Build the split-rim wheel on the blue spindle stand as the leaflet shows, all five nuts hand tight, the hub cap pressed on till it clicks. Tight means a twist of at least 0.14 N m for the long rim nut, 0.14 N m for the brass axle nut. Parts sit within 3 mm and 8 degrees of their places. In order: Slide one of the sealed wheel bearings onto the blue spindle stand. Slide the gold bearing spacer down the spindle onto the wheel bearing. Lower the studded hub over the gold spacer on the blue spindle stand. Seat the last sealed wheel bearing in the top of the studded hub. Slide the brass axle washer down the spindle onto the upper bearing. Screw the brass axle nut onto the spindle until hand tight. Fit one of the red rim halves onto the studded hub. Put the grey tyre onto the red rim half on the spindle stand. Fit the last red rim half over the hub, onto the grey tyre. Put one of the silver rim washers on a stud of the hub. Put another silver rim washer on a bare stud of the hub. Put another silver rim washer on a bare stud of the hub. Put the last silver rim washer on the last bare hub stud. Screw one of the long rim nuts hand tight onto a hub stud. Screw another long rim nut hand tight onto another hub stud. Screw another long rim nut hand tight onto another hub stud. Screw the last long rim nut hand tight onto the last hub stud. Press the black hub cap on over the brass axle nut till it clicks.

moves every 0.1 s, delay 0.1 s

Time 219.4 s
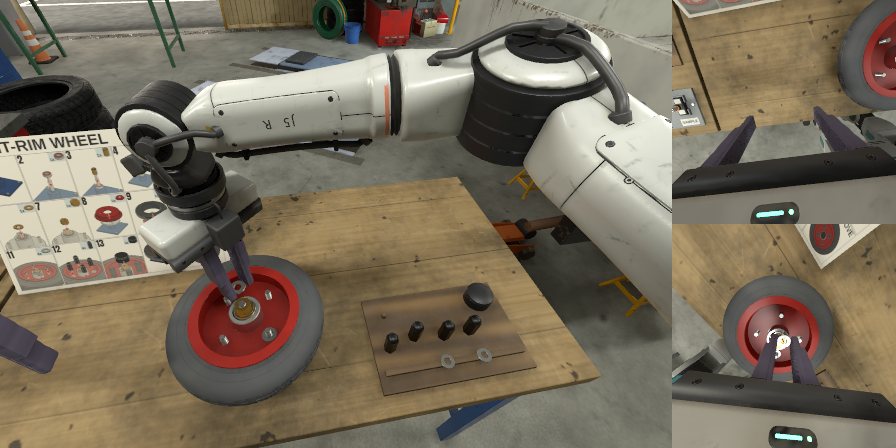C546 R464602311501600498559501581022e540526306 L404594278500600500599500517104e367534213

R484501507
hold
hold
R501500501
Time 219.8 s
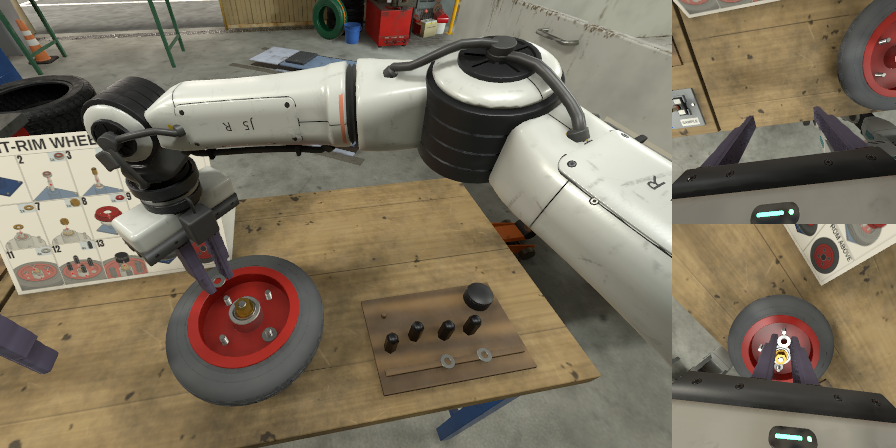C546 R458602314500600500559500581022e531528303 L404594278500600500599500517104e367534213

hold
hold
R500510500
R499520500
R499523500
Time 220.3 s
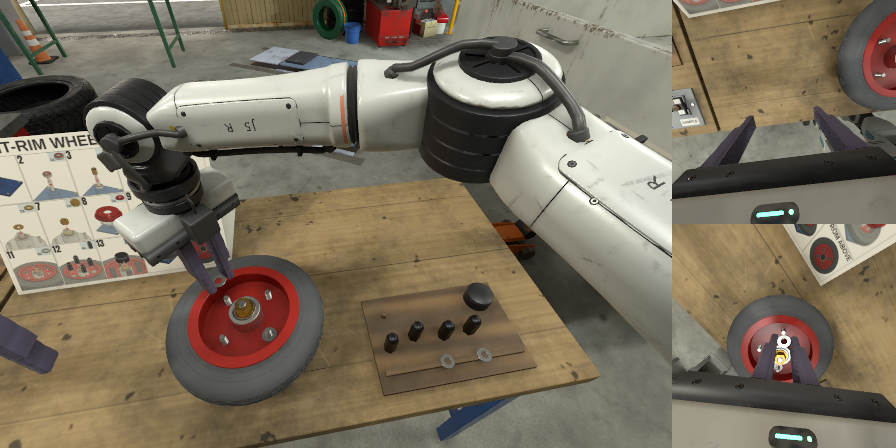C546 R458604314500600500559500581022e531528303 L404594278500600500599500517104e367534213

R500520500
R500514500
R500509500
R500507500
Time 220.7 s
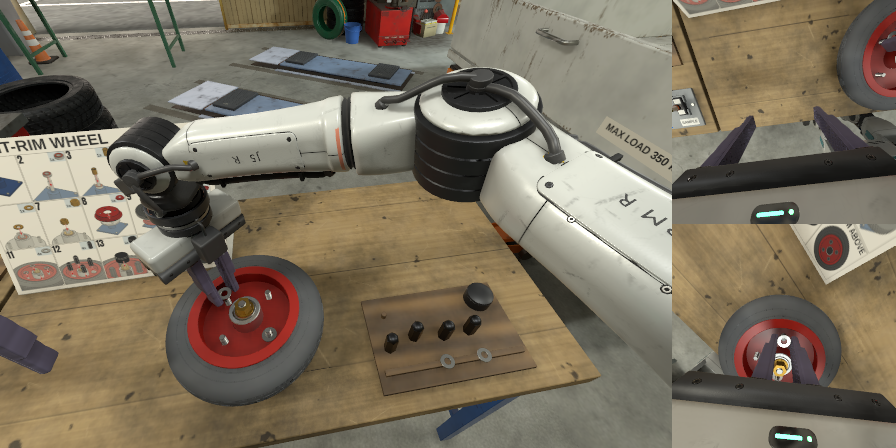C546 R458612314500600500559500581022e531533303 L404594278500600500599500517104e367534213

R500507500
R500507500
R500507500
R500508500
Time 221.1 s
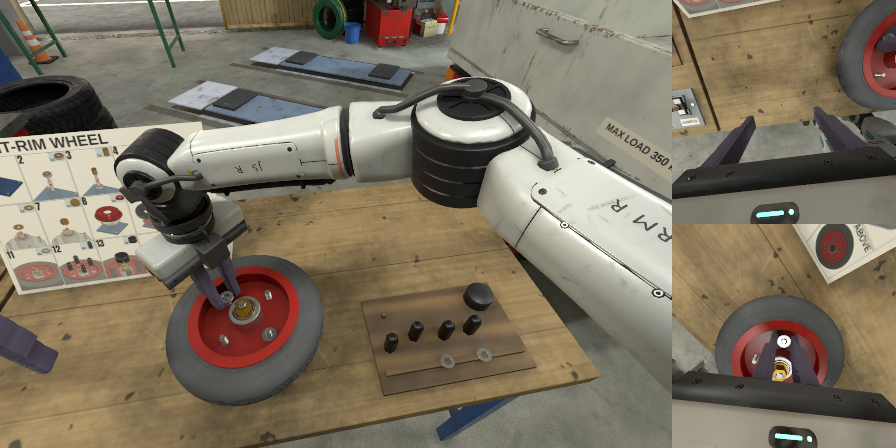C546 R458615314500600500559500581022e531535303 L404594278500600500599500517104e367534213

R500507500
R500505500
R500503500
hold
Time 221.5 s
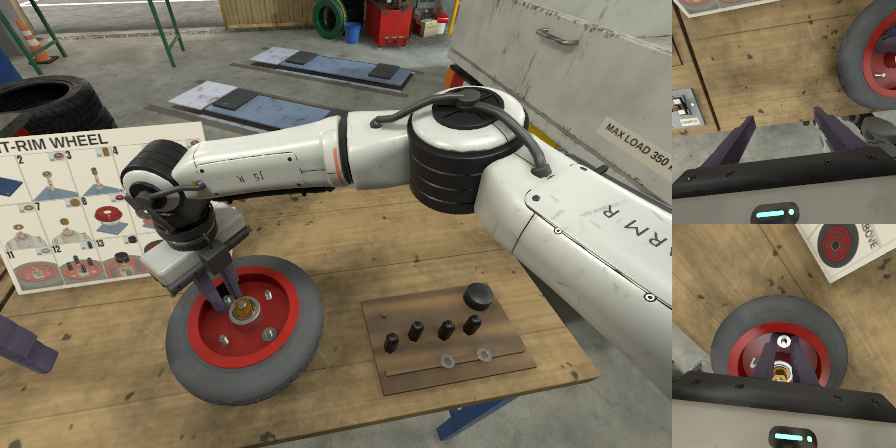C546 R458618314500600500559500581022e530536303 L404594278500600500599500517104e367534213

hold
hold
R500500500500500500510
R500500500500500500509
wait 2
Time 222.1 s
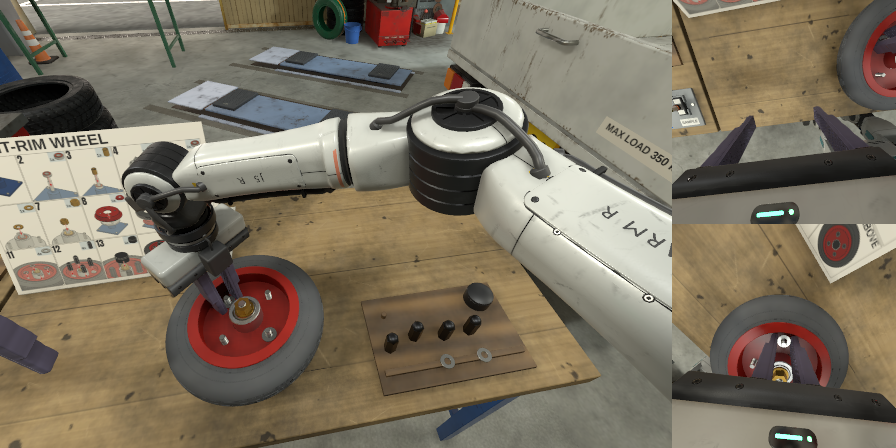C546 R458619314500600500559500581026e530536303 L404594278500600500599500517104e367534213

R500494500
R500485500
R502475500500501500504e505483501
R506466499e508478502
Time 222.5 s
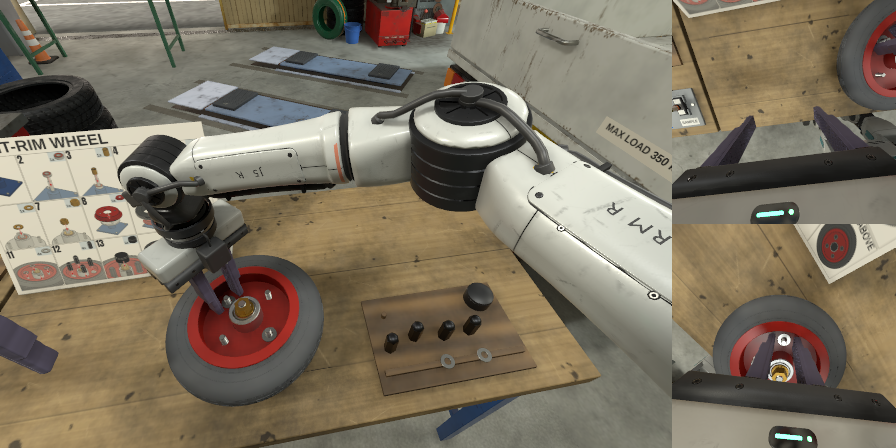C546 R457616314500600500559500581031e531535303 L404594278500600500599500517104e367534213

R519468496500504500500e522478507
R539479492500510500500e540479512
R553490489500513500500
R559497488499514499500
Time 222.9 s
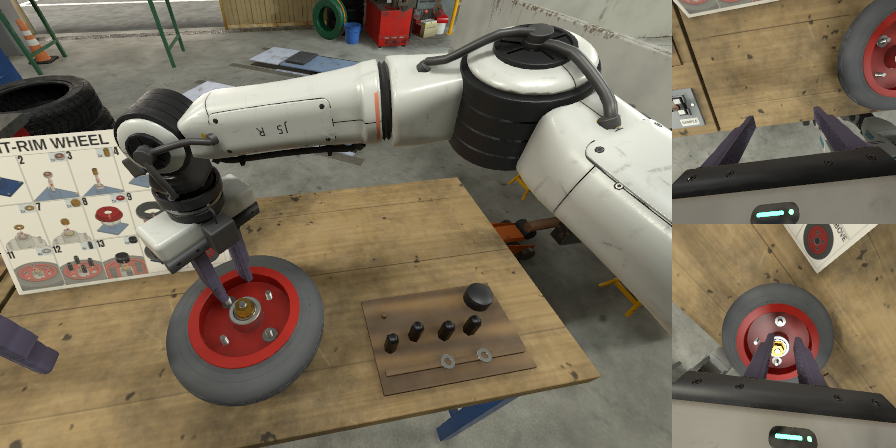C546 R467603312499600501565500576035e541525306 L404594278501600500599499517104e367534213

R560501487499514499500
R560503487499514499500
R560508487499514499500
R559513488499514499500
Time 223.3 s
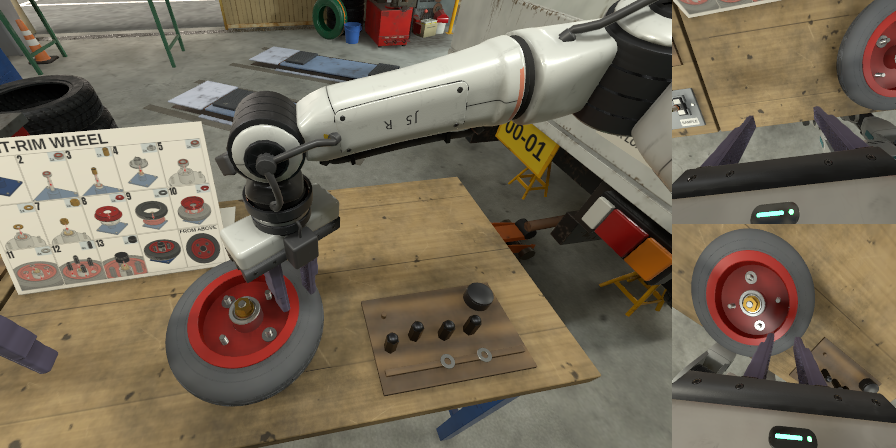C546 R492602306499600501580500561035e567521309 L404594278501600500599499517104e367534213

R558517488499514499500e553502490
R557519487499514499500
R557519487499514499500
R557519487499514499500
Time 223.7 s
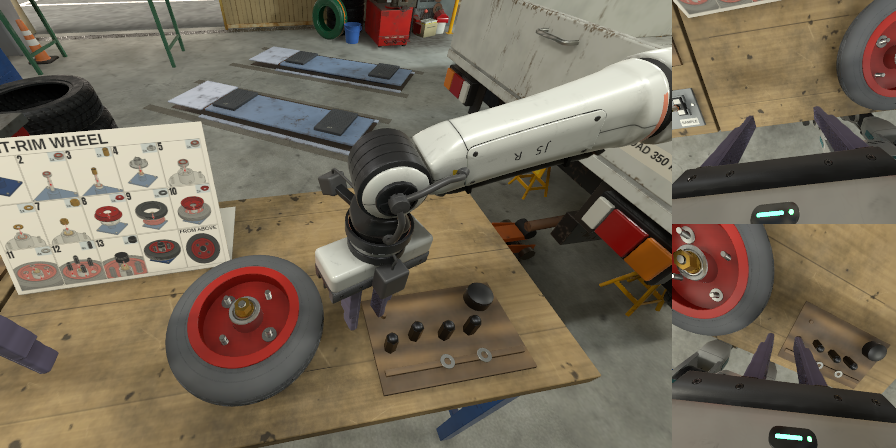C546 R518609301499600501591500542035e591522304 L404594278501600500599499517104e367534213

R554518488499513499500
R549517490500512499500e546510470
R541514491500510499500e538507471
R533510493500507499500
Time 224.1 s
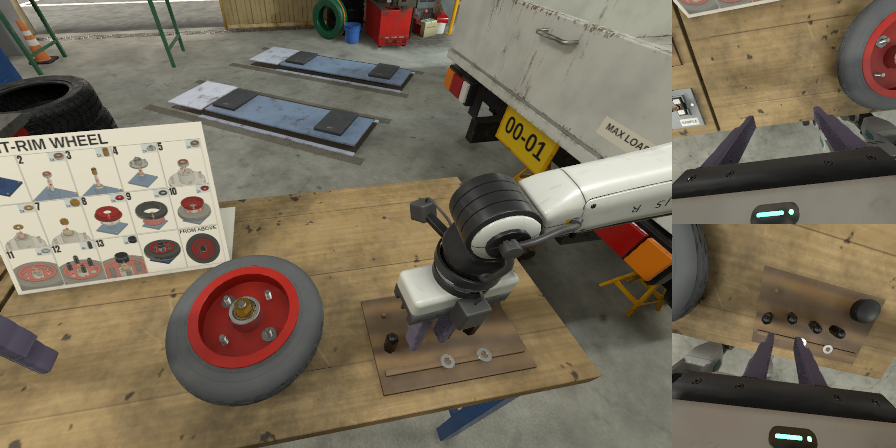C546 R541617295499600500597501523035e614528292 L404594278501600500599499517104e367534213

R522507496500505499500
R509504498
hold
hold
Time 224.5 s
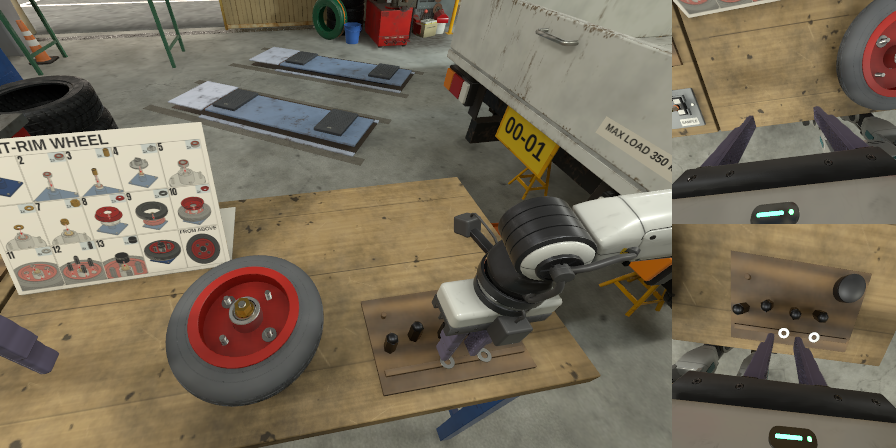C546 R551621293499600500599501515035e622530283 L404594278500600500599500517104e367534213

hold
R500509500
R500518500
R500522500
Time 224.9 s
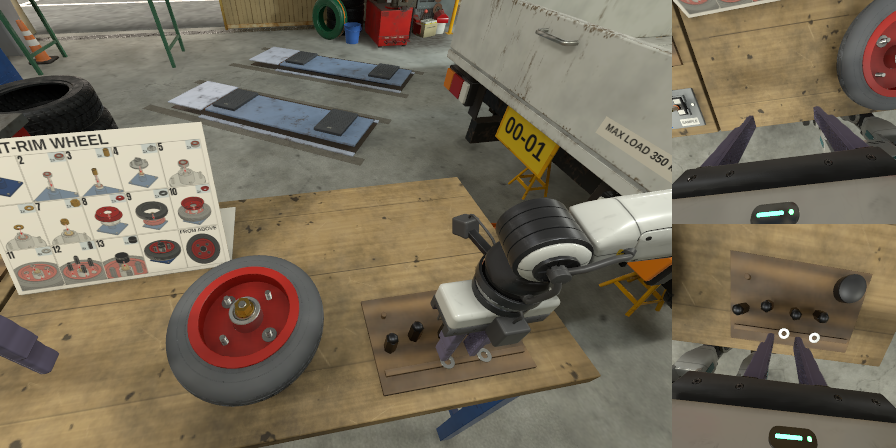C546 R551622293500600500599500515035e622531284 L404594278500600500599500517104e367534213

R500522500
R500517500
R500512500500500500500
R500506500
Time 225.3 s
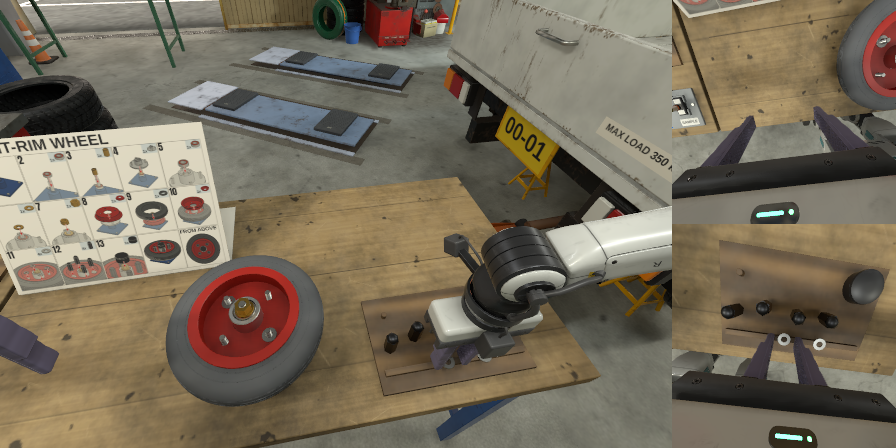C546 R551631293500600500599500515035e620535286 L404594278500600500599500517104e367534213

hold
R500500500
R500500500500500500477
hold
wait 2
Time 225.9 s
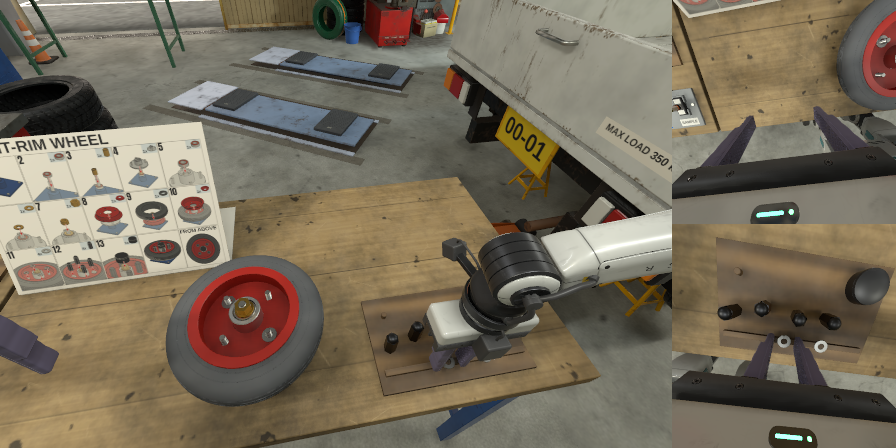C546 R551633293500600500599500515035e620536287 L404594278500600500599500517104e367534213

hold
hold
hold
hold
R500489500
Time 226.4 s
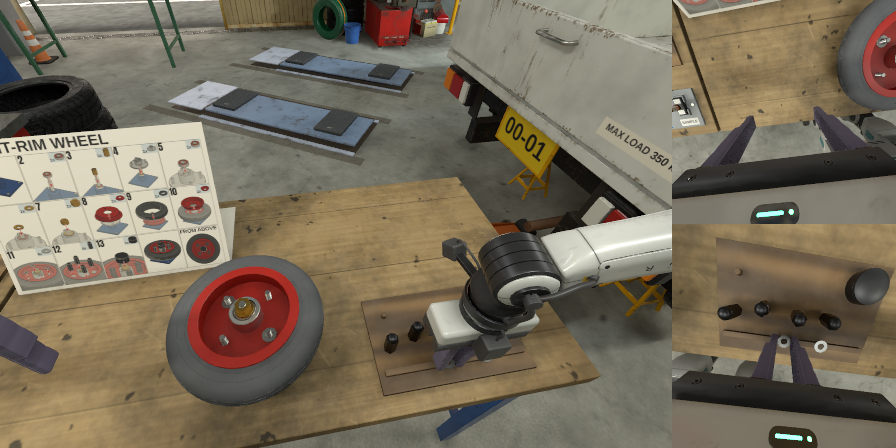C546 R551633293500600500599500515022e620536287 L404594278500600500599500517104e367534213

R499477500
R492468500500502500500e497484501
R482465501500505500500e488480510
R464469501499510500500e467481526
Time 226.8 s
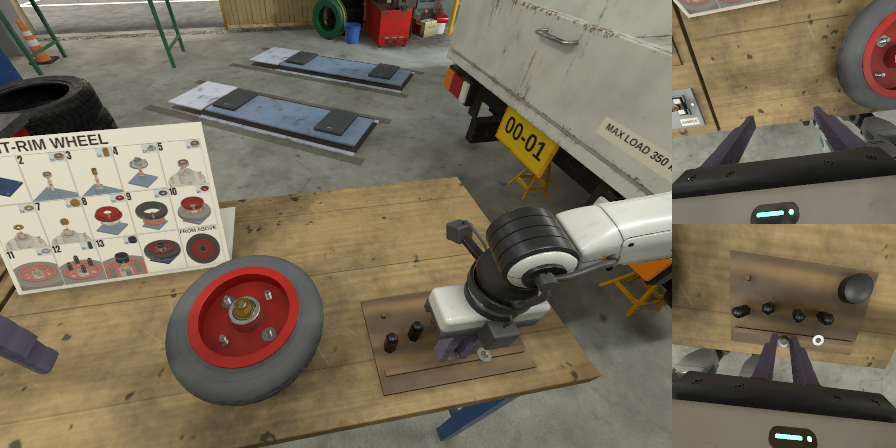C546 R549622293500600501599500513022e620532286 L404594278500600500599500517104e367534213

R448476502499514500500e450482537
R440481502500515500500
R438483502500515501500
R438484502500515501500
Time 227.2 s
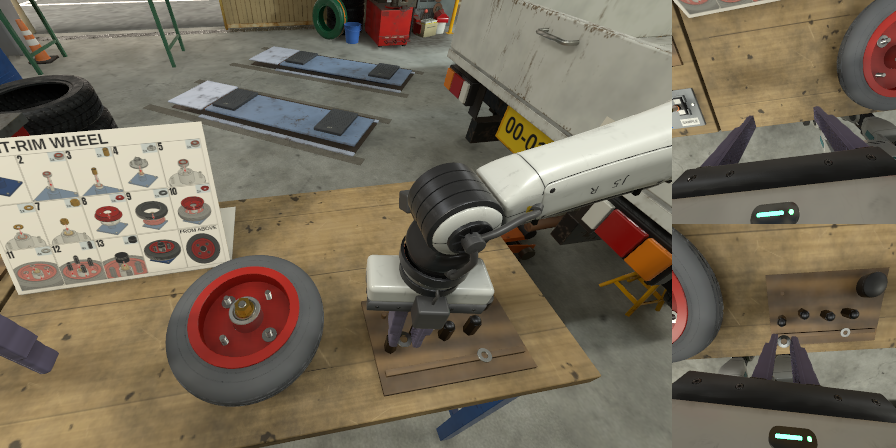C547 R526611294501600500600499492022e601524300 L404594278500600500599500517104e367534213

R438485502500515501500
R437486502500515501500e440491510
R437488502500515502500
R437491503501515502500
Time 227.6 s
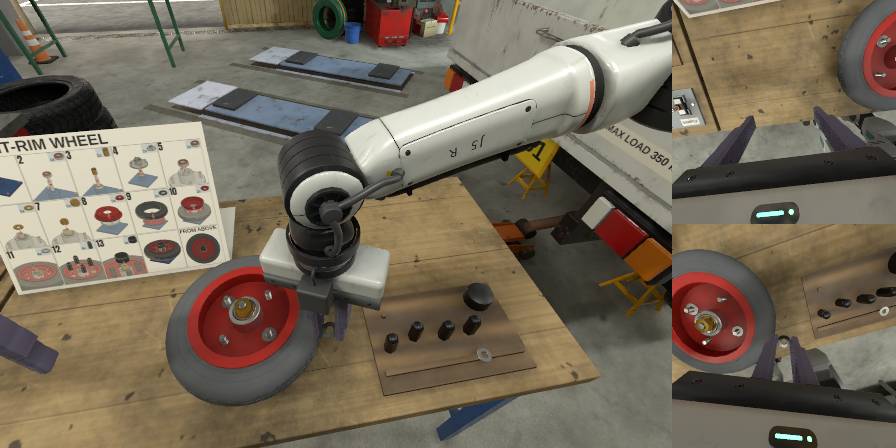C546 R498604295501600499595499469022e573520308 L404594278500600500599500517104e367534213

R437495503501515501500
R441498503501514501500
R447499503501513501500
R458500504501510501500
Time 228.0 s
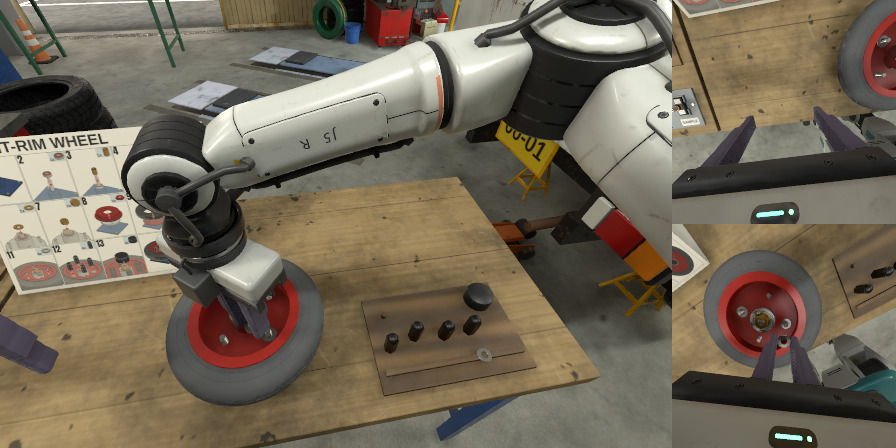C546 R472602296501600499586499449022e547520307 L404594278500600500599500517104e367534213

R468500504501508502500
R482500503
R495500502500501501500
hold
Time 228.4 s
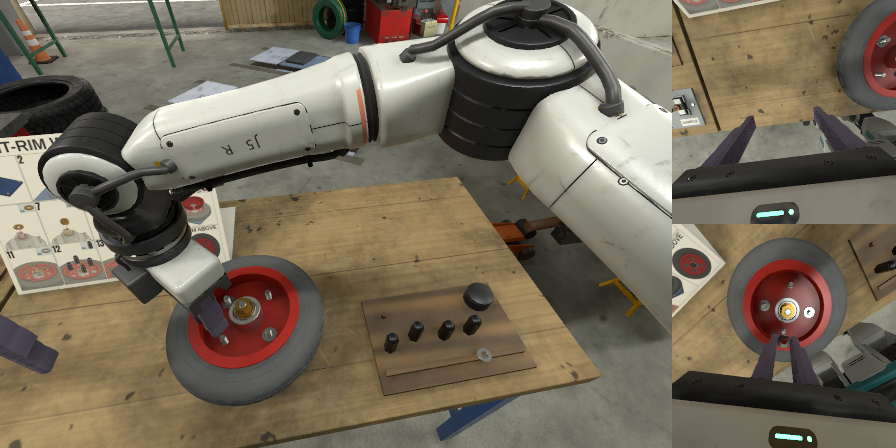C546 R460602297500600500581500441022e534522303 L404594278500600500599500517104e367534213

hold
hold
hold
R500511501
R500521501
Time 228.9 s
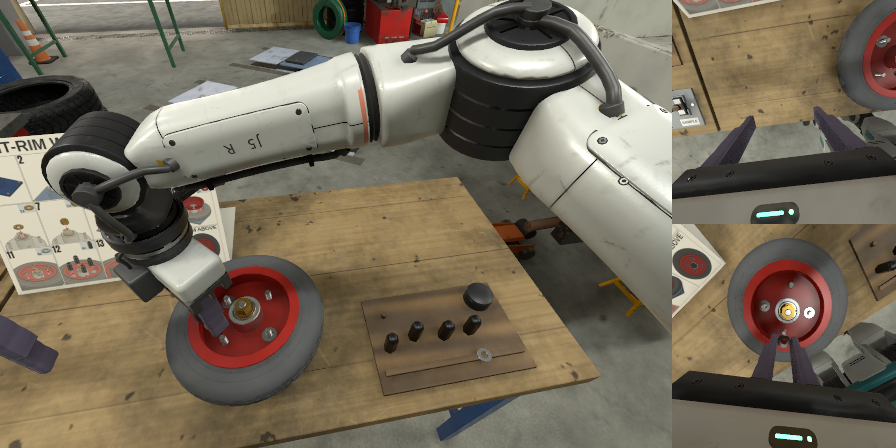C546 R460602297500600500581500441022e534522303 L404594278500600500599500517104e367534213

R500522500
R500519500
R500514500
R500510500
